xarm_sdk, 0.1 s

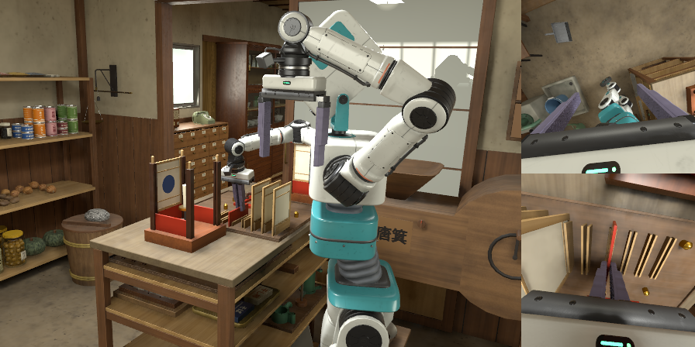R 428 -382 66, -7 -21 -98, 94 -34 1, 8. L 179 400 431, 0 0 -100, 87 -50 0, 128. Base. Camera 111 1350 604, 13 -97 -22, -99 -14 3
right.set_servo_cartesian([428.4, -381.6, 66.5, 179.7, 12.7, 69.9])
right.set_gripper_position(55)
left.set_servo_cartesian([179.5, 399.6, 430.9, 179.9, 0.2, 59.9])
left.set_gripper_position(850)
base.move(0.0, 0.0, 0.0)

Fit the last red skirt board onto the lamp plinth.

right.set_servo_cartesian([428.3, -381.5, 66.5, 179.7, 12.7, 69.9])
right.set_gripper_position(0)
